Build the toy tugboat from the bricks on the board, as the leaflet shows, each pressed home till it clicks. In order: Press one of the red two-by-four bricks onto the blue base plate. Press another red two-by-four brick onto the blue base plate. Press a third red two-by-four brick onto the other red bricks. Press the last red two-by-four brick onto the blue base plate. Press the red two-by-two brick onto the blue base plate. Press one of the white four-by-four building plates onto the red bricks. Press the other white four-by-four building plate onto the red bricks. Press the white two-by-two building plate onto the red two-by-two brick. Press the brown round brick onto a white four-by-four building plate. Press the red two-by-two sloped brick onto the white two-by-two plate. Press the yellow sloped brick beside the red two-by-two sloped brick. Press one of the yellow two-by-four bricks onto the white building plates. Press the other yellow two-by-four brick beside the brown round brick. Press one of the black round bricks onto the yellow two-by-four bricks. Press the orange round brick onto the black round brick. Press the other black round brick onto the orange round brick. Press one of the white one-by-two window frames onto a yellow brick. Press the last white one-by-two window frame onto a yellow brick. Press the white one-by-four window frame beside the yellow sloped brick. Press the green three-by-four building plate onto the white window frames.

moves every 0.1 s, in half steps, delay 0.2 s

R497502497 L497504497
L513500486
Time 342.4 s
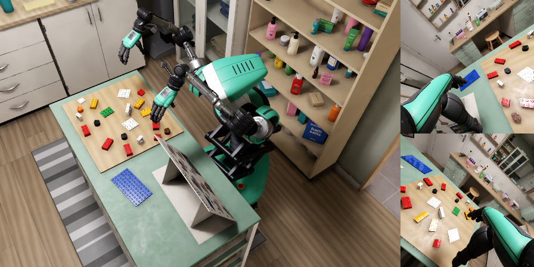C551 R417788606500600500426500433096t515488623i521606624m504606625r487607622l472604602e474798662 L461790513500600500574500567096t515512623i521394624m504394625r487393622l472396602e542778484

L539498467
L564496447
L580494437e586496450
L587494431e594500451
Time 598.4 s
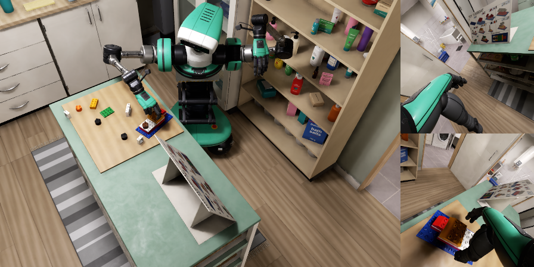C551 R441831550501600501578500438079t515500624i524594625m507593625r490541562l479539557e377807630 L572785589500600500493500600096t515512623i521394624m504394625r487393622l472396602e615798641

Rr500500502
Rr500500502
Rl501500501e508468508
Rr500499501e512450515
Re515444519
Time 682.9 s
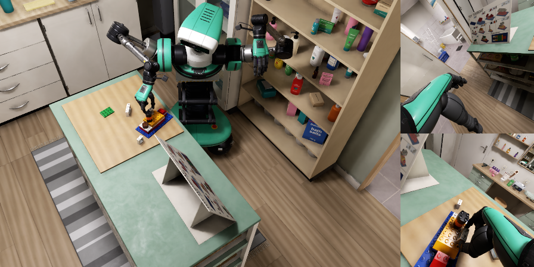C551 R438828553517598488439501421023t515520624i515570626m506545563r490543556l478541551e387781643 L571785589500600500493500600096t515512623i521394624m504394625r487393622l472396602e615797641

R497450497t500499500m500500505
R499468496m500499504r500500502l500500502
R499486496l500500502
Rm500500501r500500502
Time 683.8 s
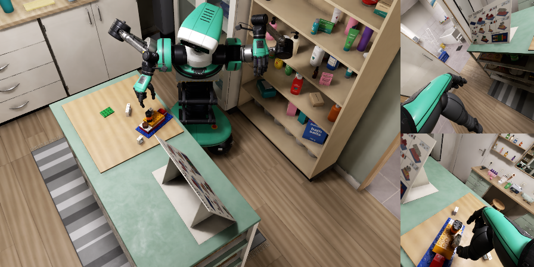C551 R438814553517598488439501421038t515510625i515583626m506543574r490541565l478539559e390778644 L571785589500600500493500600096t515512623i521394624m504394625r487393622l472396602e615798641

B520512501
B527516501
B532519501
B533520501
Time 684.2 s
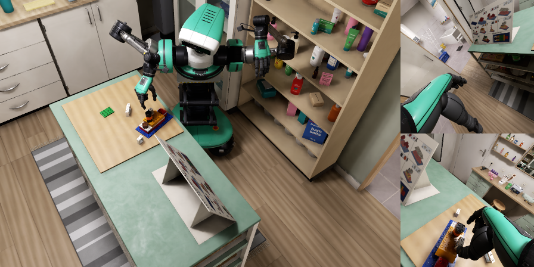C551 R441814549517598488439501421038t515510625i515583626m506543574r490541565l478539560e393778640 L574785585501600499493501600096t515512623i521394624m504394625r487393622l472396602e618798636

B533519501
B530518501
B525515501
B518511500
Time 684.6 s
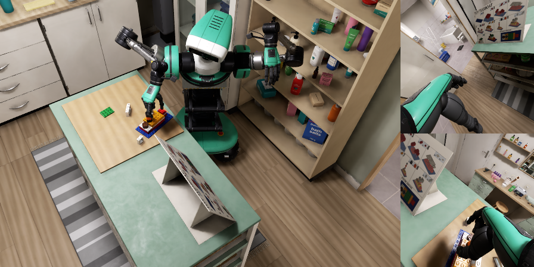C551 R452814534517598488439501421038t515510625i515583626m506543574r490541565l478539560e402778626 L584785571500600500493500600096t515512623i521394624m504394625r487393622l472396602e628798623

B510505500
hold
hold
hold
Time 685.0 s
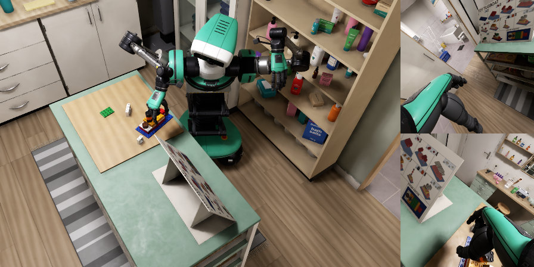C551 R457815526517598488439501421038t515510625i515583626m506543574r490541565l478539560e408778618 L590785563500600500493500600096t515512623i521394624m504394625r487393622l472396602e633797616

hold
hold
hold
hold
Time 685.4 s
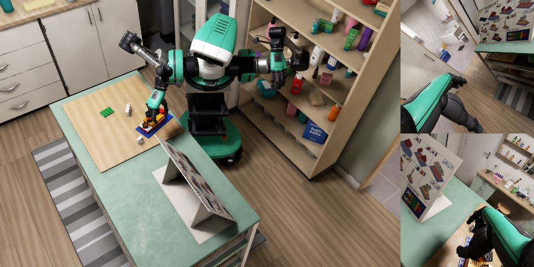C551 R457814527517598488439501421038t515510625i515583626m506543574r490541565l478539560e408778618 L590785563500600500493500600096t515512623i521394624m504394625r487393622l472396602e633797616

R472506487507496509500 L496502499
R448508475514494519500
R433510467517492524500
R428510464518490528500
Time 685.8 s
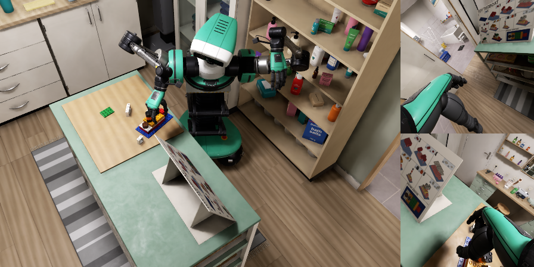C551 R455815526514598490440501420038t515510625i515583626m506543574r490541566l478539560e408778617 L589785564501600500493500600096t515512623i521394624m504394625r487393622l472396602e633798616

R426512464516490529500
R431516469516492529500e514496475
R445530474515494523500e506504478
R461548478510496514500
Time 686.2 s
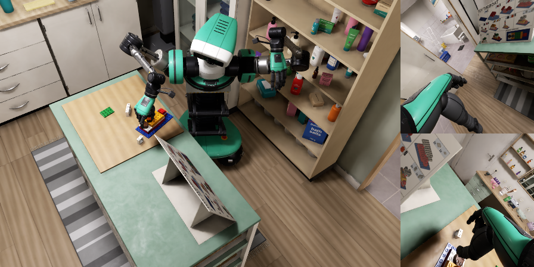C551 R439817520495600504446500416038t515510625i515583626m506543574r490541566l478539560e410777612 L589785564500600500493500600096t515512623i521394624m504394625r487393622l472396602e633798616

R477558485504498507500
R490562492
R495560497
R497550497
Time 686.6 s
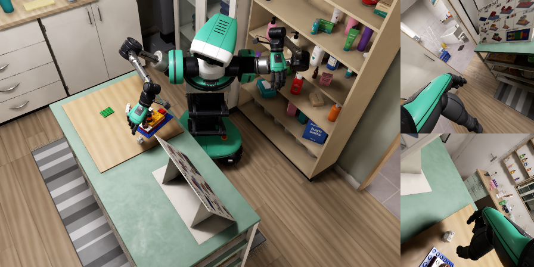C551 R429825516483598511448501414038t515510625i515583626m506543574r490541566l478539560e409781607 L589785563500600500493500600096t515512623i521394624m504394625r487393622l472396602e633798616

R499530496
hold
hold
hold
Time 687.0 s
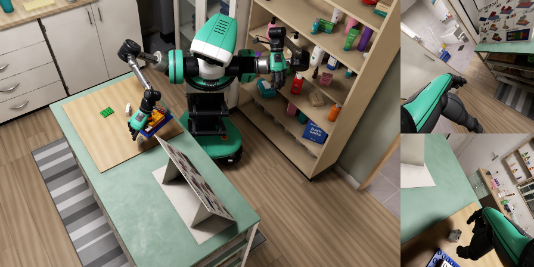C551 R429835516482598511449500414038t515510625i515583626m506543574r490541566l478539560e408783606 L589785563500600500493500600096t515512623i521394624m504394625r487393622l472396602e633798616

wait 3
R499504496
R500504494
hold
hold
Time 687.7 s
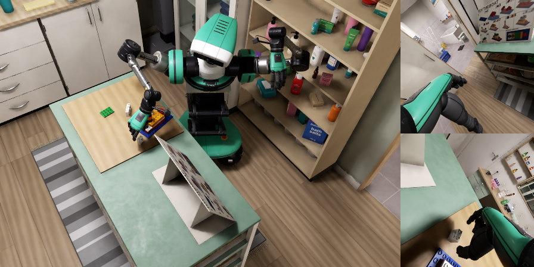C551 R429835516482598511448500414038t515510625i515583626m506543574r490541566l478539560e407783606 L589785564500600500493500600096t515512623i521394624m504394625r487393622l472396602e633798616

hold
R499522498500500500500t500504500i500495500
R500542500
R499548498t500504500
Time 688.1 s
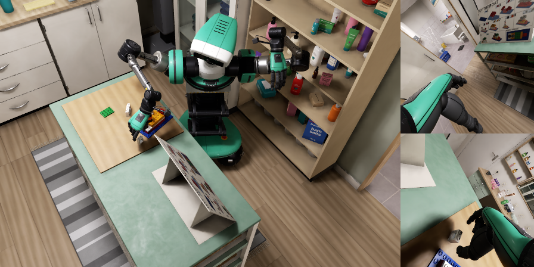C551 R429835516482598511448500414038t515510625i515583626m506543574r490541566l478539560e408783606 L589785564500600500493500600096t515512623i521394624m504394625r487393622l472396602e633798616

R499538496500500500500t500504500i500495500
R499522496t500504500i500494500
R499510498t500504500i500494500
Rt500504500i500494500
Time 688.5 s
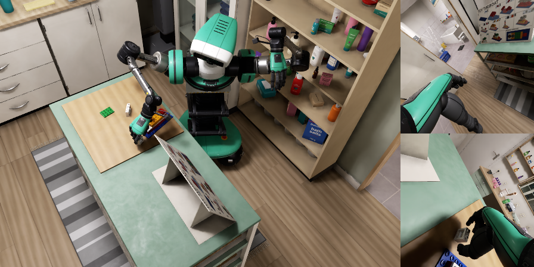C551 R429843517482598511448500414030t515515625i515577626m506543574r490541566l478539560e407785605 L589785563500600500493500600096t515512623i521394624m504394625r487393622l472396602e633798616

Rt500504500i500494500
Rt500505500i500494500
Rt500505500i500494500
Rt500505500i500494500
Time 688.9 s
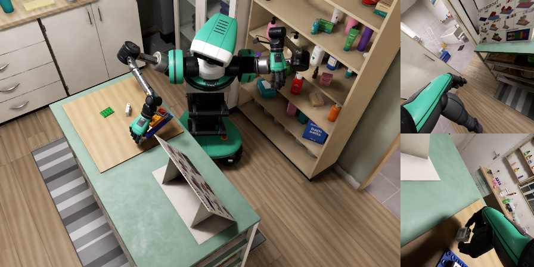C551 R430844517482598511448500414022t515520625i515569626m506543574r490541566l478539560e407785605 L589785564500600500493500600096t515512623i521394624m504394625r487393622l472396602e633798616

Rt500501500
R499504496t501508498i501491497m500500499l501500499
Rt502516496i503484495m500500497r500500497l501500497
Rt502524493i504479492
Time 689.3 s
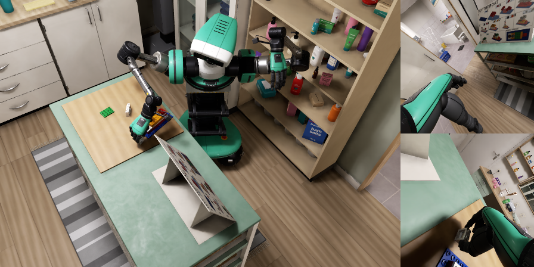C551 R430844517482598511448500414018t515522625i515566626m506543574r490541566l478539560e407785605 L589785564500600500493500600096t515512623i521394624m504394625r487393622l472396602e633798616

Rm500500497r500500497
R499498496i503479493m500500497r500500497l501500498
R499476496i502479492m500500497l501501498
R499452496m500500497r500500497l500500498
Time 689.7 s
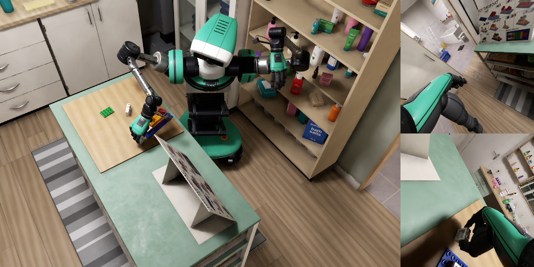C551 R430844517482598511448500414015t515524624i516564626m506544571r490541562l479539557e407785605 L589785564500600500493500600096t515512623i521394624m504394625r487393622l472396602e633798616

R499432498i503478492m500500497r500500497l500500498
R499418498
R500414500m500500497r500501497l500501498
R505416505
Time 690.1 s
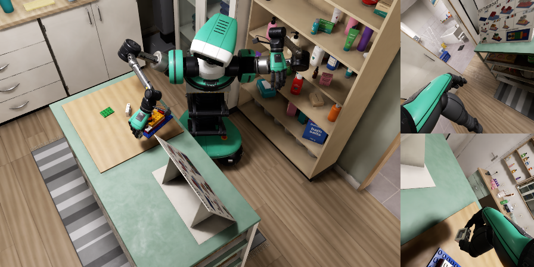C551 R430834516482598510448500414015t515524624i515564625m507544567r490541559l479539554e408783606 L589785564500600500493500600096t515512623i521394624m504394625r487393622l472396602e633798616

R519428524500504500500
R534442547500506500500m500501498r499501499l500501499e513476525
R548466570501508498500e506482529
R556486582501510498500e510476537
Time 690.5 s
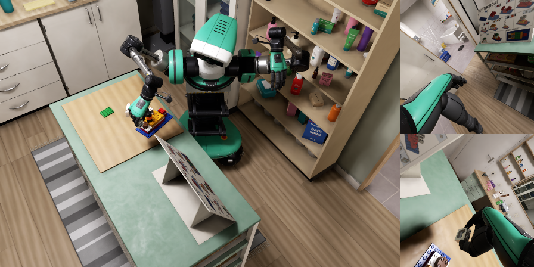C551 R433814521482598511447499415015t515524624i515564625m507544565r491541557l479540552e411778609 L589785563501600500493500600096t515512623i521394624m504394625r487393622l472396602e633798616

R559494586502510499500e517470539
R555498580502510499500
R538512556504508499500
R518526528
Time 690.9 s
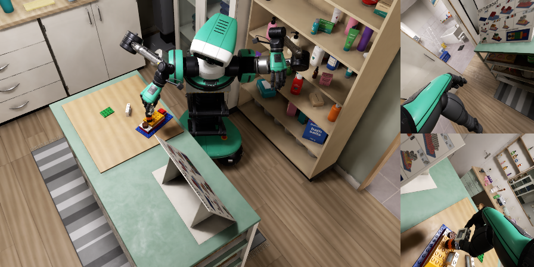C551 R446809539483598511441500419016t515524624i515564625m507545563r490542556l478541552e410777616 L589785564500600500493500600096t515512623i521394624m504394625r487393622l472396602e633798616

R505522509
hold
hold
hold
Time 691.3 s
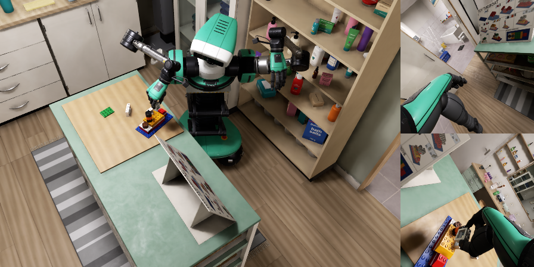C551 R450812545484598513439501421016t515524624i515564625m507545563r490542556l478541552e410776618 L589785563500600500493500600096t515512623i521394624m504394625r487393622l472396602e633798616

hold
hold
R494522493501504502500
R492540492499508504500
R494546493
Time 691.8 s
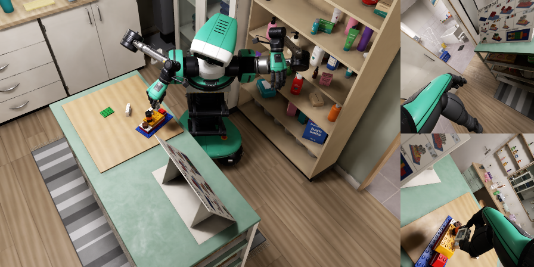C551 R450812545484598513439501421016t515524624i515564625m507545563r490542556l478541552e410776618 L589785564500600500493500600096t515512623i521394624m504394625r487393622l472396602e633798616

R496544495
R497542497
R498542499
R499538496
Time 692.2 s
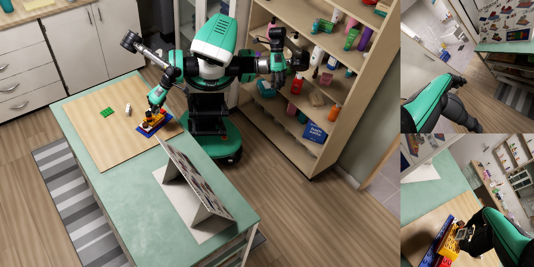C551 R449821544483598514437499423016t515524624i515564625m507545563r490542556l478541552e410776617 L589785563500600500493500600096t515512623i521394624m504394625r487393622l472396602e633798616

R499534496
R497526497
R497518497
R497510497
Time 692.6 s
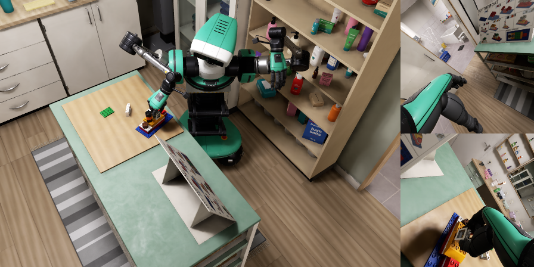C551 R449828544483598514437499423016t515524624i515564625m507545563r490542556l478541552e409778615 L589785564500600500493500600096t515512623i521394624m504394625r487393622l472396602e633798616

hold
hold
hold
hold
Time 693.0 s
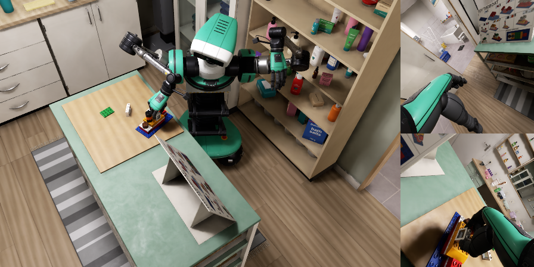C551 R450830544483598513437499423016t515524624i515564625m507545563r490542556l478541552e409778615 L590785564500600500493500600096t515512623i521394624m504394625r487393622l472396602e633798616

R495504497
R494500500502498499500
R492502500
R491506498
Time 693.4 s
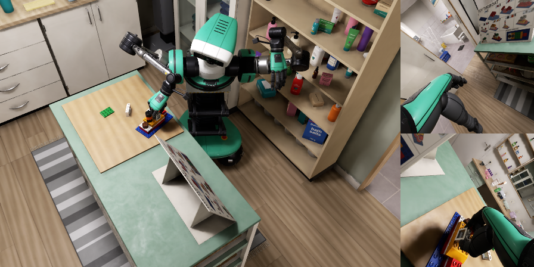C551 R450830544483598513437499423016t515524624i515564625m507545563r490542556l478541552e409778615 L590785564500600500493500600096t515512623i521394624m504394625r487393622l472396602e633798616

hold
R499504496
hold
R499506498
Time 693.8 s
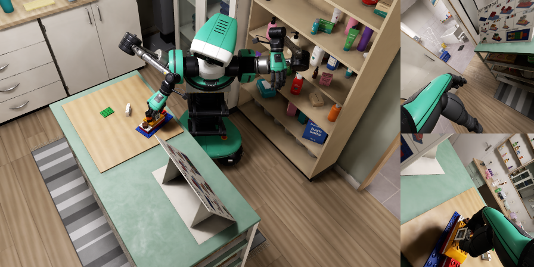C551 R449830545483597514437500422016t515524624i515564625m507545563r490542556l478541552e408779616 L589785564500600500493500600096t515512623i521394624m504394625r487393622l472396602e633798616

R498508499
R496512499
R495516497t503522494r500501499l500501499
R495518497
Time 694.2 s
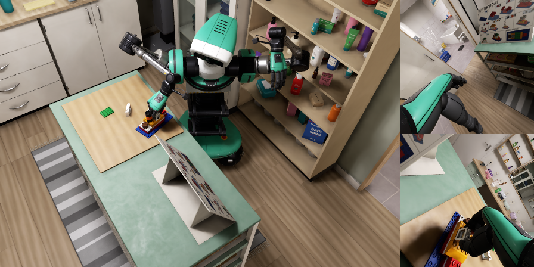C551 R449830545482597514437500422016t515524624i515564625m507545563r490542556l478541552e408778615 L589785564500600500493500600096t515512623i521394624m504394625r487393622l472396602e633798616

hold
hold
hold
hold
hold
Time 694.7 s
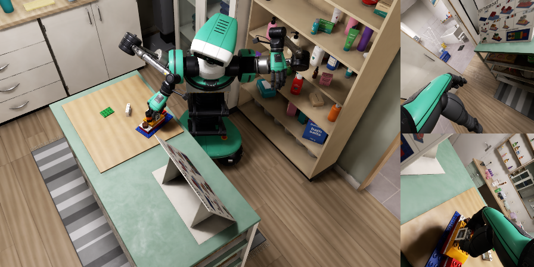C551 R449831545482598513437499422016t515524624i515564625m507545563r490543555l478542551e408779615 L590785564500600500493500600096t515512623i521394624m504394625r487393622l472396602e633798616

R497508497t502511498i502489497
R497502497t499500500i500499500
R497502497500500500500t500499500i500501500
R498502499t500499500i500502500
R498500499t500499500i500502500
R495494497t500498500i500502500
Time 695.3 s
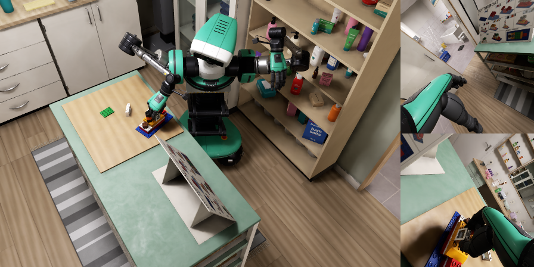C551 R449831545482597514437500422019t514522624i515566626m507545563r490543555l478542551e408779615 L589785563500600500493500600096t515512623i521394624m504394625r487393622l472396602e633798616

R497480497t500494500i500508500m500499504r500499504l500498503
R498464499t501495500m500499507l500499503
R498450499t501498500m500498507r500498507l500499503
R498446499t500502500m500500506r500499503l501498504
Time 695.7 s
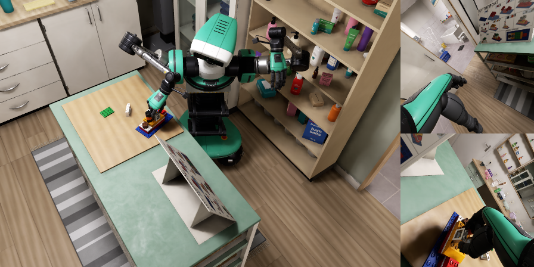C551 R449827545482597514437499422025t514518624i515572626m507544565r490542557l478541552e408778616 L589785564500600500493500600096t515512623i521394624m504394625r487393622l472396602e633798616

R499454496t500502500m500500504r500500502
R499468496m500501503r500500502l501499503
R497486497
Rr500500502l500500502
